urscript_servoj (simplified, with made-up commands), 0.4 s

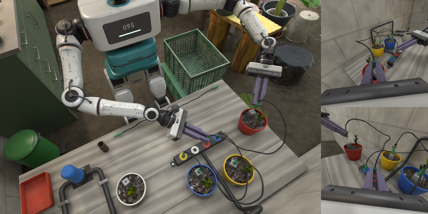R joints 73 15 -92 77 -145 21 44, 636 133 91, 58 69 -43, 76 -65 0, 11. L joints 76 77 -88 82 -27 36 -76, 609 384 161, 70 -58 -42, -64 -77 0, 11. Torso joints 309. Camera 845 -121 804, -51 16 -84, 39 92 -6
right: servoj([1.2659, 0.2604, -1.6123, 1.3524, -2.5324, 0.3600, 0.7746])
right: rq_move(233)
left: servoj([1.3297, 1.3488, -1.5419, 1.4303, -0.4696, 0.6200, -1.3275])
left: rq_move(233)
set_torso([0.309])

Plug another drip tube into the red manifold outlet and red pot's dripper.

right: servoj([1.2428, 0.2491, -1.6069, 1.3262, -2.5477, 0.3473, 0.7671])
right: rq_move(255)
left: servoj([1.3161, 1.3404, -1.5402, 1.4241, -0.4596, 0.6124, -1.3421])
left: rq_move(255)
